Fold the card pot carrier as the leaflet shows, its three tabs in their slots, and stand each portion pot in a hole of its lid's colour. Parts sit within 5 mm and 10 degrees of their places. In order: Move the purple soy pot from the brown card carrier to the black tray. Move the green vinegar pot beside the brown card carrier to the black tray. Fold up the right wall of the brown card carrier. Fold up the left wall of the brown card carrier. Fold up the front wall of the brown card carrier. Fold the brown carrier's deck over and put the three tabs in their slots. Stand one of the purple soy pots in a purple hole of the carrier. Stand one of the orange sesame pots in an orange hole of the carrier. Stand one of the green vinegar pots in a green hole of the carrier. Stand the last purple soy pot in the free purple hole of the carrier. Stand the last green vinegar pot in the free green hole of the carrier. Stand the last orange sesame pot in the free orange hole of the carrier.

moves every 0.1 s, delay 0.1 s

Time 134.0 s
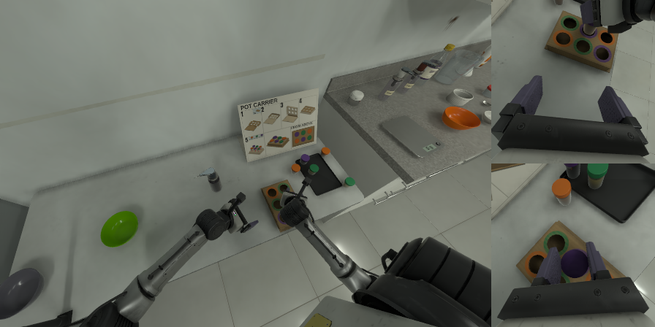C558 R557685323524570567594500466043e599660231 L507674300565564540553500415094e426637218

R500514500499500500514
R500508500499500500506
R500503500
hold
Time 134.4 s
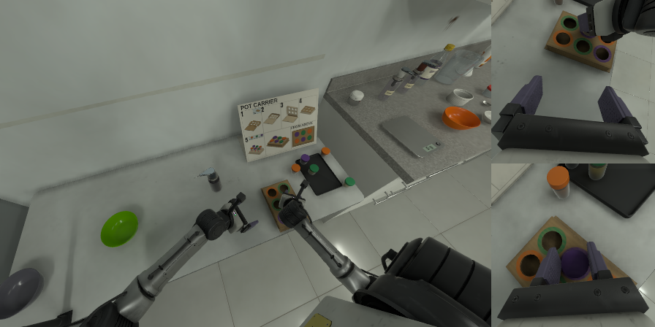C558 R557688324524571566594499466049e599660231 L507674300565564540553500415094e426637218

hold
hold
R500486500
R501474503500499500513e500501504
R506473519501495501500
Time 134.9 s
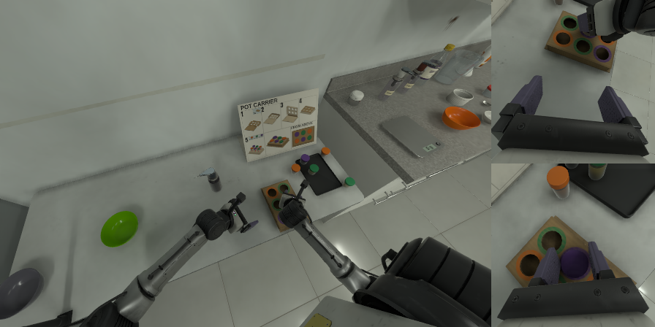C558 R557685323524571566594500466049e599660232 L507674300565564540553500415094e426637218

R511482537501490500500
R515490550501486500500
R516497554501485500500
R516501554500484500500e529484544
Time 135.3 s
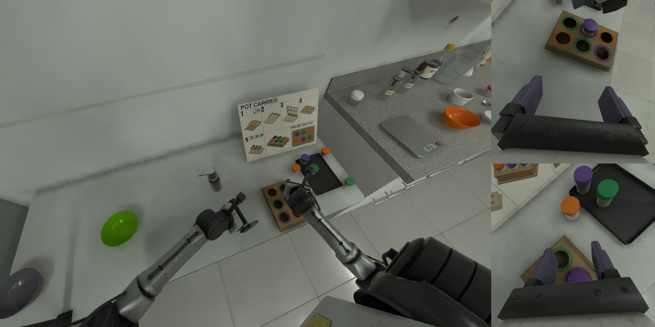C558 R561679339514570570598500481062e609657247 L507674300565564540553500415094e425637218

R516501552500484500500e526482542
R514500545501487500500
R511500534501490500500
R506501518
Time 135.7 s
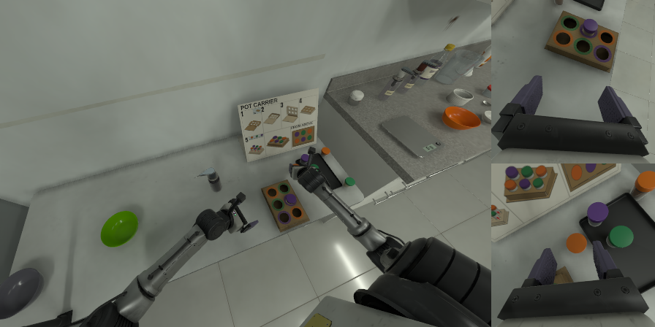C558 R567679359500570572600500500062e618650262 L507674300565564540553500415094e425637218

hold
hold
hold
hold
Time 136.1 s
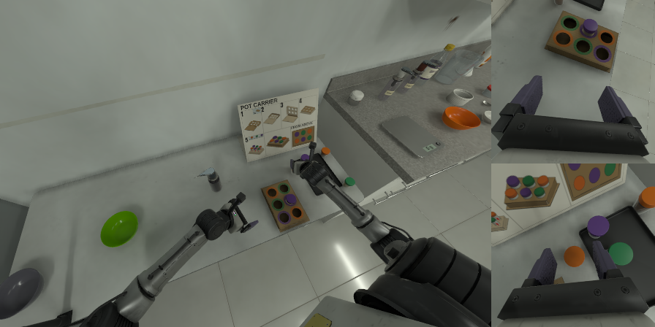C558 R568679361498570572600500503062e619649264 L507674300565564540553500415094e426637218

hold
R497509503
R495518507
R496523508
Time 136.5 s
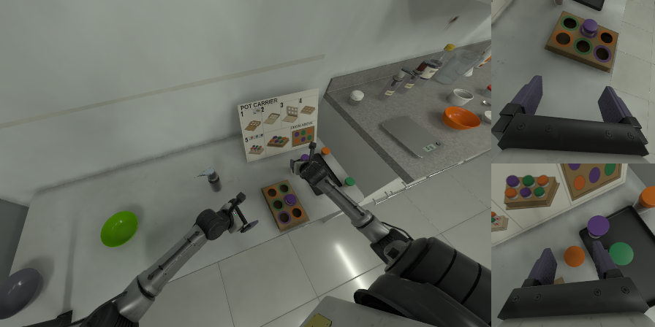C558 R567681362498570572600500503062e617650264 L507674300565564540553500415094e425637218

R499521507500500500475e491505501
R501515503e494504499
R501508501e497502499
R500503500e500501499
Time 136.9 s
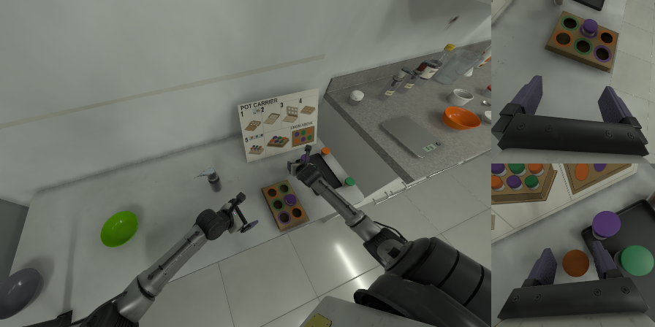C558 R567688365498570572600500503062e615652265 L507674300565564540553500415094e425637218

R500501500
hold
hold
hold
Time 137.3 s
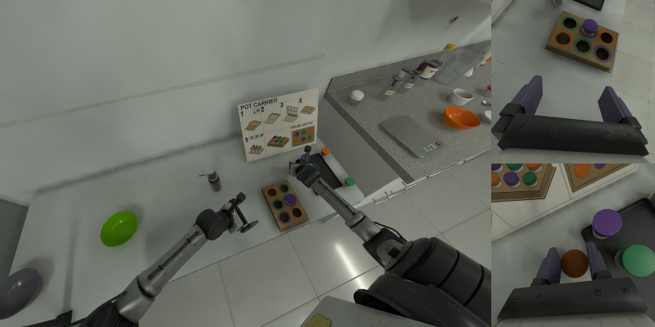C558 R567689364498570572600500503043e615652265 L507674300565564540553500415094e425637218

hold
R500488500
R500475500
R499464500e508493506
R496463497e505495505
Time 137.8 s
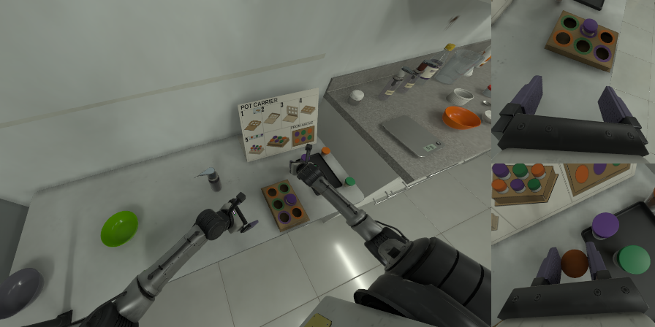C558 R567682364498570572600500503043e617650266 L507674300565564540553500415094e425637218

R485473485500502500500e495503498
R473486473500504500500e484512489
R465496465500505500500e475518483
R463499463500505500500e472519481
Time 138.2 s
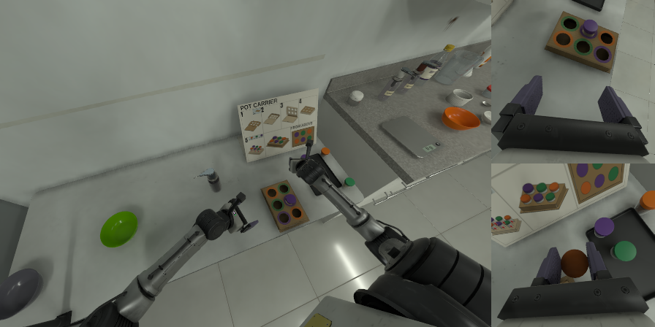C558 R560673357500570572600500500043e612654263 L507674300565564540553500415094e425637218

R465501464500506500500e470518480
R465501464500506500500e469516480
R464501464500505500500e468515480
R466502466500505500500e469513480
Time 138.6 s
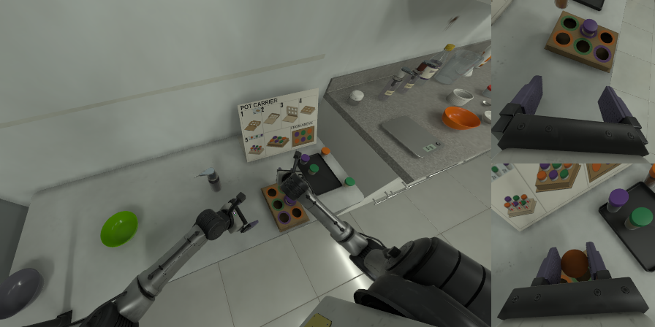C558 R545673342506570571600499492043e600661254 L507674300565564540553500415094e425637218

R475507475e478508483
R486513486500502500500
R495518495
R499521498
